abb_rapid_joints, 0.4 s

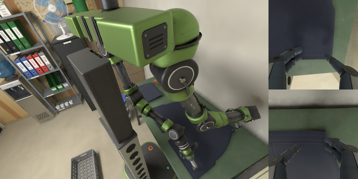R joints 23 20 60 40 -86 70, 564 -349 49, 9 -2 -100, -17 -99 0, 60, tips 0 -39 145, 12 38 147, -12 38 147. L joints -82 10 69 23 -32 140, 143 -321 48, 8 -21 -98, -25 -95 18, 60, tips 0 39 146, 12 -38 147, -12 -38 147. Torso joints 773. Base. Camera -188 -452 935, 36 69 -63, 79 -58 -18
T_ROB_R: MoveAbsJ [23.1,19.6,59.5,39.8,-86.3,69.6], vmax, fine, tool0;
T_ROB_R: g_MoveTo 59.8;
T_ROB_R: Set_thumb [0.0,-39.2,145.1];
T_ROB_R: Set_index [11.5,37.7,146.5];
T_ROB_R: Set_middle [-11.5,37.7,146.6];
T_ROB_L: MoveAbsJ [-81.9,10.0,69.5,23.1,-31.7,140.5], vmax, fine, tool0;
T_ROB_L: g_MoveTo 59.8;
T_ROB_L: Set_thumb [0.0,39.1,145.7];
T_ROB_L: Set_index [11.5,-37.7,146.8];
T_ROB_L: Set_middle [-11.5,-37.7,146.8];
Set_torso [773.3];
Set_base [0.0,0.0,0.0];

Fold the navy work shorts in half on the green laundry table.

T_ROB_R: MoveAbsJ [23.1,19.6,59.6,39.8,-86.3,69.7], vmax, fine, tool0;
T_ROB_R: g_MoveTo 60.4;
T_ROB_R: Set_thumb [0.0,-39.6,145.1];
T_ROB_R: Set_index [11.5,38.1,146.6];
T_ROB_R: Set_middle [-11.5,38.1,146.6];
T_ROB_L: MoveAbsJ [-84.5,20.4,56.8,14.0,-35.3,151.5], vmax, fine, tool0;
T_ROB_L: g_MoveTo 59.9;
T_ROB_L: Set_thumb [0.0,39.4,145.7];
T_ROB_L: Set_index [11.5,-37.7,146.9];
T_ROB_L: Set_middle [-11.5,-37.7,146.9];
Set_base [-0.1,0.0,0.0];
